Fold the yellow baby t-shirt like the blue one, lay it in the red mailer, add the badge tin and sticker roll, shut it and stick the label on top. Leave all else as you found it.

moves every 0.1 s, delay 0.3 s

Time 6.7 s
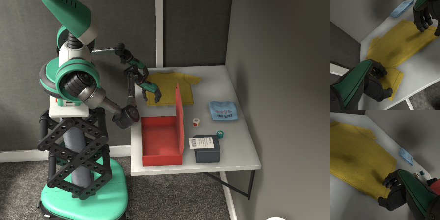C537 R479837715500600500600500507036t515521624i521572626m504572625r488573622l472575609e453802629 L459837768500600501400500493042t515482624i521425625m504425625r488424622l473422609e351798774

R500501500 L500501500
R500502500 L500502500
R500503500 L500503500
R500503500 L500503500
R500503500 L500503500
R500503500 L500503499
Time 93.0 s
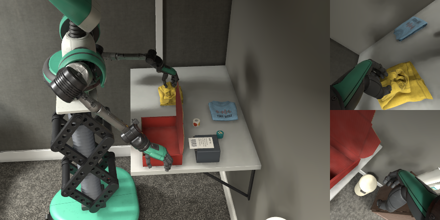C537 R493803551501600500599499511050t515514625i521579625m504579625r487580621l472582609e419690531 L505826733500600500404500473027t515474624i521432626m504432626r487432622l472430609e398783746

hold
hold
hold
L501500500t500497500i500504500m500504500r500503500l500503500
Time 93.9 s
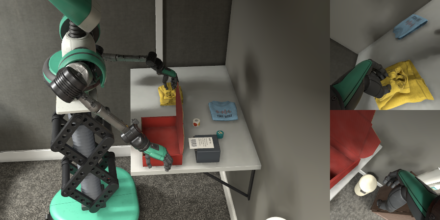C537 R493803551501600500599499511050t515514625i521579625m504579625r487580621l472582609e419690531 L505829734500600500404500473018t515470624i521437626m504437626r487436622l472434609e398784745

L502500501t500496500i500507499m500506499r500505500l500506500
Lt500496500i500506500m500506500r500505500l500506500
Lt500495500m500505500r500505500l500506500
Lt500495500i500505500m500505500r500506500l501506500
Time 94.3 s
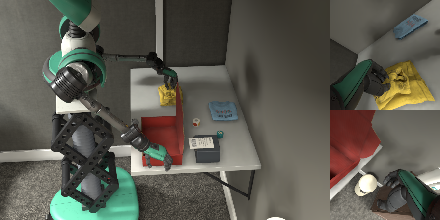C537 R493803551501600500599499511050t515514625i521579625m504579625r487580621l472582609e419690531 L506829734500600500404500473007t515466624i521444625m504444625r487442622l472440609e399784745

Lt500494500i500506499m500506500r500506500l501506500
Lt500493499r500506500
Lt500489497i499506498m500503498
Lt502473489i498515494m500507495
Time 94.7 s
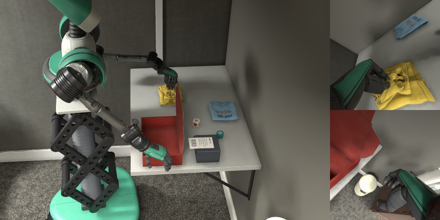C537 R493803551501600500599499511050t515514625i521579625m504579625r487580621l472582609e419690531 L506829734500600500404500473000t515464626i521449626m504450626r487449622l472449610e399784745

Lt505461480i497522489m501511493
Lt506457475i498525487m502513492
Lm502512493
hold
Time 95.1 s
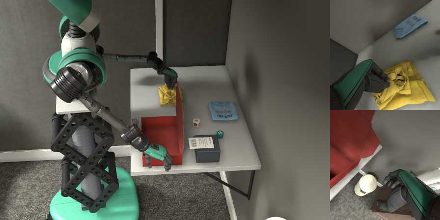C537 R493803551501600500599499511050t515514625i521579625m504579625r487580621l472582609e419690531 L506829734500600500404500473000t514462625i519449626m503451626r487453622l473451610e399784745

Lt505459476
Lt505460477
Li496525487
hold
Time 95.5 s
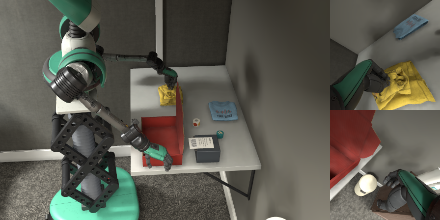C537 R493803551501600500599499511050t515514625i521579625m504579625r487580621l472582609e419690531 L506829734500600500404500472000t516459625i522449626m504454624r487453622l473451610e399784745

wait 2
L500498500
L500495500500502500500
L499491500500503500500
L498489499500504500500
L497488499499506500500
L497489500500507500500
L497489500500510500500
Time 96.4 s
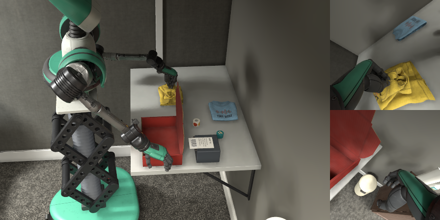C537 R493803551501600500599499511050t515514625i521579625m504579625r487580621l472582609e419690531 L506826734500600500403500476000t516459624i522449626m504454624r487453622l473451610e399783746

L498490499500512500500
L498490499499513500500
L498491499499514500500
L498492499500514500500
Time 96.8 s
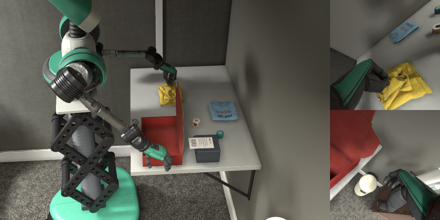C537 R493803551501600500599499511050t515514625i521579625m504579625r487580621l472582609e419690531 L505822734500600500401500489000t516459624i522449626m504455624r487453622l473451610e398780751

L497493500500514500500
L497493500500514500500
L498494500499513500500
L498495499500513500500
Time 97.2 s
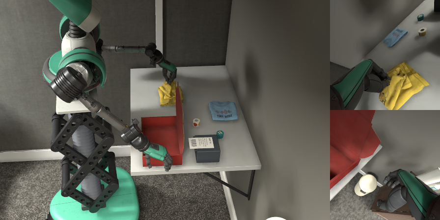C537 R493803551501600500599499511050t515514625i521579625m504579625r487580621l472582609e419690531 L504819733500600500400500506000t516459624i522449626m504455624r487453622l473451610e398777754

L498496499500512500500
L499497499500509500500
L499499500499506500500
hold
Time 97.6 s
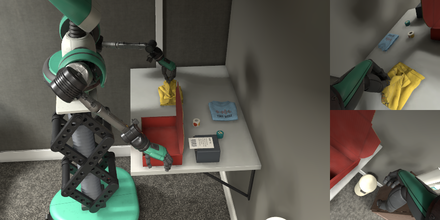C537 R493803551501600500599499511050t515514625i521579625m504579625r487580621l472582609e419690531 L503816733500600500404500527000t516459624i522449626m504455624r487453622l473451610e398772759

hold
hold
hold
hold
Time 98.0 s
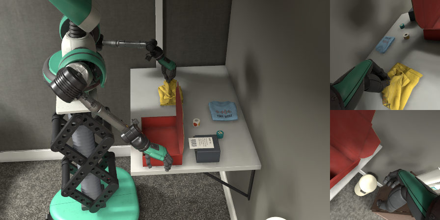C537 R493803551501600500599499511050t515514625i521579625m504579625r487580621l472582609e419690531 L503816733500600500405500532000t516458624i522449626m504455624r487453622l473451610e398771759

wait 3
L499499499500502500500
L499498499500503500500
L499497500500505500500
L499497500501506500500
L499497500500507500500
L499497499500508500500
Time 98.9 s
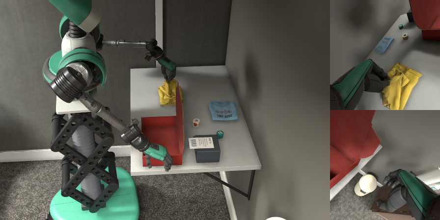C537 R493803551501600500599499511050t515514625i521579625m504579625r487580621l472582609e419690531 L502815733500600500407500536000t516458624i522449626m504455624r487453622l473451610e398771760

L498496499500510500500
L497496499500512500500
L497496499500513500500
L497497498500513500500
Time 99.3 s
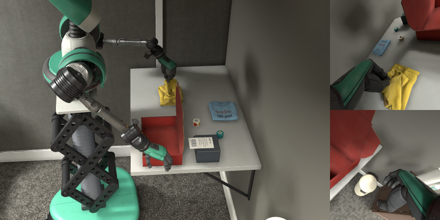C537 R493803551501600500599499511050t515514625i521579625m504579625r487580621l472582609e419690531 L502814732500600500410500544000t516458624i522449626m504455624r487453622l473451610e399770761

L497497497500513500500
L497497497500514500500
L497498497500514500500
L497499497500514500500
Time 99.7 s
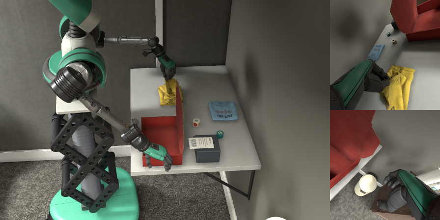C537 R493803551501600500599499511050t515514625i521579625m504579625r487580621l472582609e419690531 L501813731500600500421500562000t516458624i522448626m504455624r487453622l473451610e401768762

L497499497500514500500
L497499496500514501500
L497500496501513501500
L497501495502513501500
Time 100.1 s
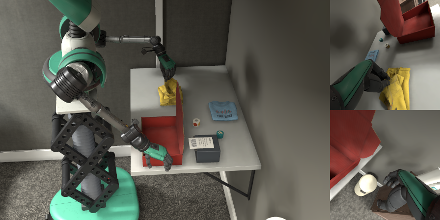C537 R493803551501600500599499511050t515514625i521579625m504579625r487580621l472582609e419690531 L500812730500600500433500574000t516458624i522448626m504454624r487453622l473451610e403768762

L497502494503513501500
L497503492504513502500
L496503491504513502500
L496504490504513502500
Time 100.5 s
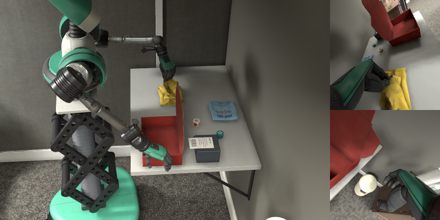C537 R493803551501600500599499511050t515514625i521579625m504579625r487580621l472582609e419690531 L498813729499600502448498586000t516458624i522448626m504454624r487453622l473451610e406768761

L497505490503513501500
L497506490503513501500
L497506490503513501500
L498506489504513501500
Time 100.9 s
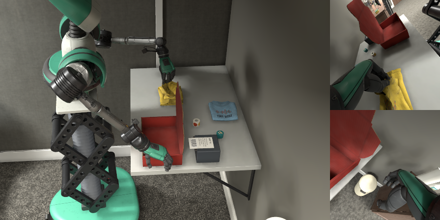C537 R493803551501600500599499511050t515514625i521579625m504579625r487580621l472582609e419690531 L497815725498600509467491594000t516458624i522448626m504455624r487453622l473451610e412768759

L498507489505510502500
L498507490506507502500
L498508489507504501500
L499509489508502501500
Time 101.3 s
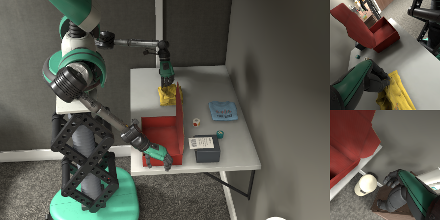C537 R493803551501600500599499511050t515514625i521579625m504579625r487580621l472582609e419690531 L496817721498599515484485598000t516458624i522448626m504455624r487453622l473451610e416769757

L499509489509501501500
L499509490508501501500
L500509491507501500500
L500509492506501500500
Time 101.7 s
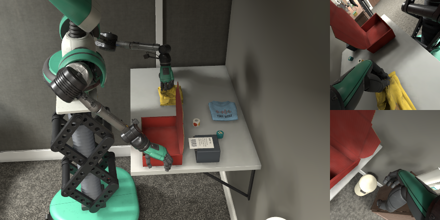C537 R493803551501600500599499511050t515514625i521579625m504579625r487580621l472582609e419690531 L496820717497597524488476596000t516457624i522448626m504455624r487453622l473451610e418770755

L500507493505501500500
L500506494504501500500
L500505495503500500500
L500504497503500500500
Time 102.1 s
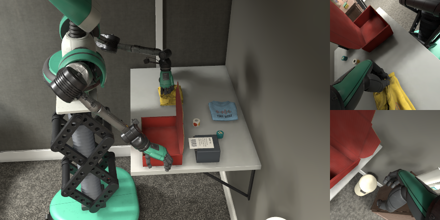C537 R493803551501600500599499511050t515514625i521579625m504579625r487580621l472582609e419690531 L495824714496594534490466593000t516457624i522448626m504455624r487453622l473451610e422771752

L500502498
hold
hold
hold
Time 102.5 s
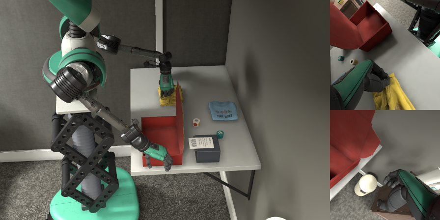C537 R493803551501600500599499511050t515514625i521579625m504579625r487580621l472582609e419690531 L496826712496593538490462592000t516457624i522448626m504455624r487453622l473451610e423772751

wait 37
L500501499501500501500
L500502497
L501504494502500501500
L501506492504500500500
L501507492504500500500
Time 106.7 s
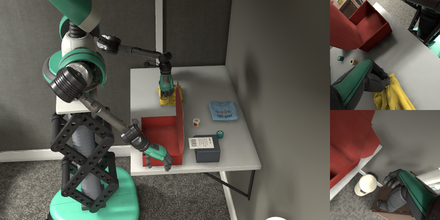C537 R493803551501600500599499511050t515514625i521579625m504579625r487580621l472582609e419690531 L496826712496592538490461592000t516457624i522448626m504455624r487453622l473451610e423772750

L501507493504500500500
L502508494504500501500
L502508494504500501500
L501509495504500500500
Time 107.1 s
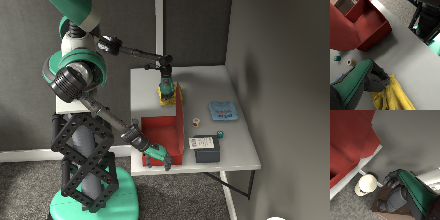C537 R493803551501600500599499511050t515514625i521579625m504579625r487580621l472582609e419690531 L496829710495591542490458590000t516457624i522447626m504455624r487453622l473451610e425773748

L501508495503500500500
L501507497503500500500
L501505497
hold
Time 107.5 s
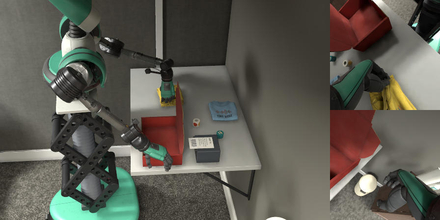C537 R493803551501600500599499511050t515514625i521579625m504579625r487580621l472582609e419690531 L497832707494588547491453588000t516457624i522447626m504455624r487453622l473451610e427774745

hold
hold
hold
Lt504466480i496524488m500506496r500498500l499499500
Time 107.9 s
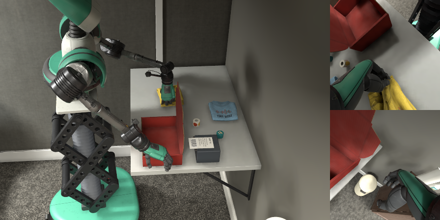C537 R493803551501600500599499511050t515514625i521579625m504579625r487580621l472582609e419690531 L497834706494587549491450586000t516457624i522447626m504455624r487453622l473451610e428774743

L500500499499501500500t502483491i498508496m500495499r500492500l498492501
L501499498498501499500t500507499i499492499m499482502r500483500l498484501
L501499498497500499500t499519501i499485500m500480503r499483500l500484500
L500499498t499522502i499485499m501481502r501491499
L500499499498500500500t500514501i499491499m501491500r501493500l501494499
L500499498497500500500t500504500i500498499l501495499
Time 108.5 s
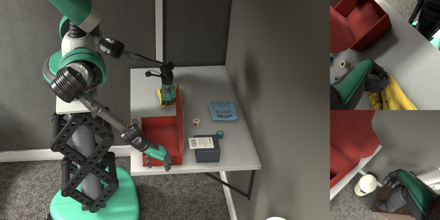C537 R493803551501600500599499511050t515514625i521579625m504579625r487580621l472582609e419690531 L497834706495588548491452587000t516456622i522443626m503449623r487445622l471443610e428774743

L501498499497500500500i500501500
L500497499495500499500
L501494499493500499500t500499500
L500490499491500499500
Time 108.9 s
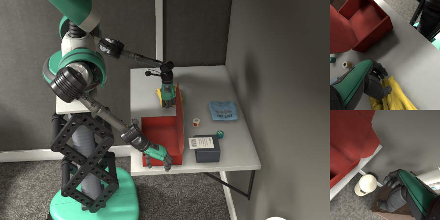C537 R493803551501600500599499511050t515514625i521579625m504579625r487580621l472582609e419690531 L497834705495589545491455589030t515476624i521431625m504431625r488432622l472431609e428775744

L501487500491500499500
L501487501491500499500
L501488501491500500500
L501489502492500500500
